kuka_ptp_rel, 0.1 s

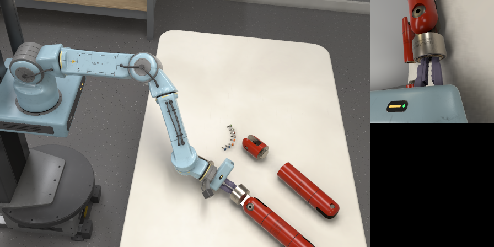R joints 0 78 -47 75 -5 -47 -52, 794 -310 29, 89 -29 -35, -45 -42 -79, 7. Torso joints 445. Base. Camera 627 -1206 1317, -1 67 -74, 99 8 6

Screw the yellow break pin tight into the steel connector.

PTP_REL {A1 -1.09, A2 -0.15, A3 -1.01, A4 -1.32, A5 -8.04, A6 7.48, A7 -3.68}
GRIP(5.6)
